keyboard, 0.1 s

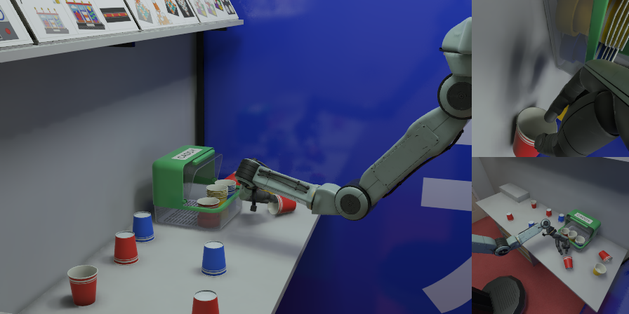R 117 674 1947, 71 46 53, -68 26 68, 9, tips 20 36 149, 21 76 150, 8 52 90, -13 48 79. Base. Camera 742, 0 26 97, 100 -1 0

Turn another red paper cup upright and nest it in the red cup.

> f1 thumb 0 0 -1
